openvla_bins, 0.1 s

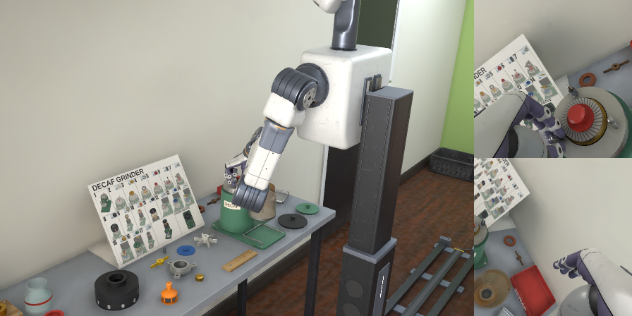R 185 -166 2045, -3 93 35, -99 -8 14, 96, tips 15 -12 123, 21 106 124, 4 106 125, -13 107 122, -28 104 102. L -1 94 1867, -3 94 35, 91 17 -38, 3, tips 15 -37 124, 24 -55 126, 6 -55 125, -10 -43 56, -22 -42 51. Base. Camera 961, 3 -93 -36

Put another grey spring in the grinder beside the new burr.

128 128 128 128 128 128 255 128 128 128 128 128 128 128 128 128 128 128 128 128 128 128 128 128 128 128 128 128 19 128 130 128 128 126 128 128 126 128 128 128 128 128 128 128 128 128 128
